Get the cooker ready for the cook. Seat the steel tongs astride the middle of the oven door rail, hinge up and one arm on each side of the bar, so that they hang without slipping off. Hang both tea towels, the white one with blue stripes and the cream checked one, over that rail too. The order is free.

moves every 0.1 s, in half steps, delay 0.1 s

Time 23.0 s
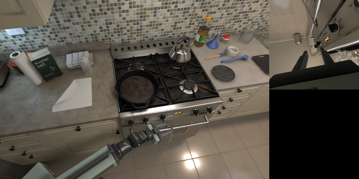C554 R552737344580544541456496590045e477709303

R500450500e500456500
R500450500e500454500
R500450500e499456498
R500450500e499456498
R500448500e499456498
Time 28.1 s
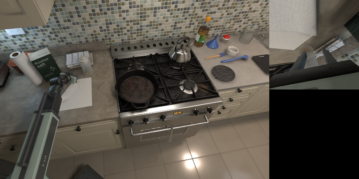C554 R383723454509560580406480526055e379683376

R466504598498508499500
R490496605501512498500
R504492605503516497500
R515488606505518494500
R523486604506520492500
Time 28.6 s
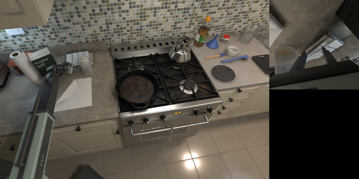C554 R376724479517561577408482534055e367683403

R537486597505522488500
R551484587504524486500
R566482566504524484500
R574482545501526483500
R574480530501524483500
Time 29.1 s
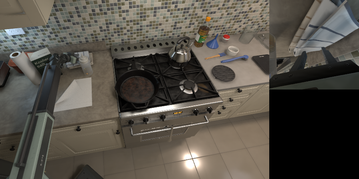C554 R386721504538556573415490552055e363683430

R565480522502520485500
R550482514500516487500
R534486509502512491500
R518492505
R506496500501502498500
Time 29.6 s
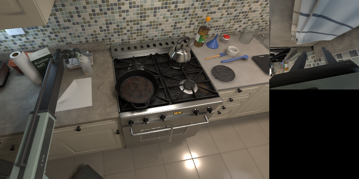C554 R401717509556550565424499566055e366683440

hold
R500500500
R500502500500500500500
R497510497497500503500
R492520494493500506500
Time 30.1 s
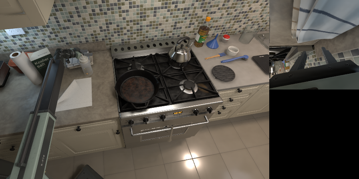C554 R402717509557550565425500566055e366683441

R489528491490500509500
R486532488486502510500
R485534486486500510500
R483530486489500512500
R488524487490500509500
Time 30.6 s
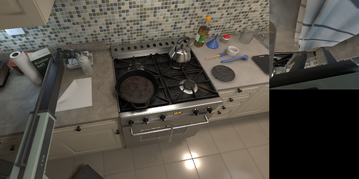C554 R399723507553560559425500567055e366683442

R489518491493500506500
R494510495497498503500
hold
R500502500500500500500
R500500500500500500494
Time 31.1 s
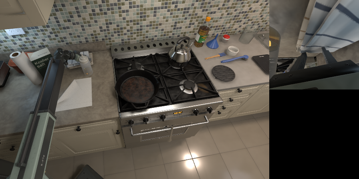C554 R397727505550566557425500566055e366683442

R500500500500500500500
hold
hold
R500500500500500500494
hold
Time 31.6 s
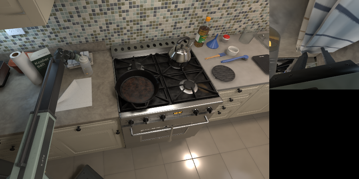C554 R397727505550566557425500566049e366683442

R500500500500500500494
hold
R502500499500500500494
hold
R500500500500500500494
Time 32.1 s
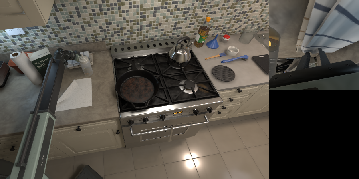C554 R397727505550566557425500566031e366683442

hold
R500500500500500500494
hold
R500500500500500500494
hold
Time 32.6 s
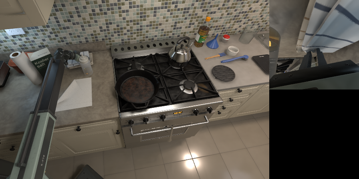C554 R397727505549566557425500566020e366683442

R500500500500500500495
hold
R500500500500500500497
hold
hold
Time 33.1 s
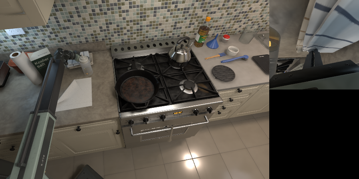C554 R397727505549566557425500566005e366683442

hold
R500500500500500500497
R500498500
R500492500e498494501
R500482500500500500504e500482500
R502468499e501468502
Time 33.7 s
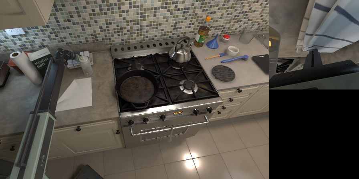C554 R397727505550566557425500566004e366683442

R502456499e500460500
R500446500e497454497
R500440500e494454495
R500440500e495454497
R500446500e498454499
